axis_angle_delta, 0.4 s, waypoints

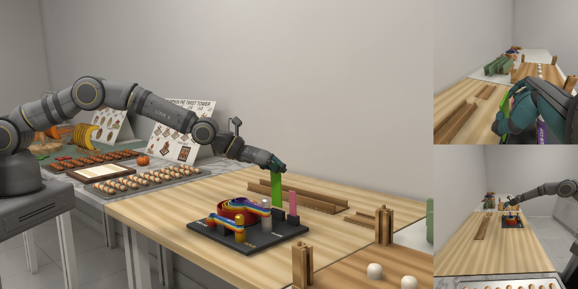R 294 -685 146, 63 -36 -69, -49 -87 1, 19, tips 14 17 91, 14 61 92, 5 38 53. Base. Camera -805 -1001 444, 90 40 -19, 39 -92 -6

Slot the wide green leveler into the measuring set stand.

position: 0.1 0.4 -0.1; rotation: -0.83 0.55 -0.11 2.0; gripper: 0.5; thumb: 0.1 1.1 -0.3; index: 0.1 -1.1 -0.4; middle: 0.0 0.0 0.0
base: 0.0 0.0 0.0
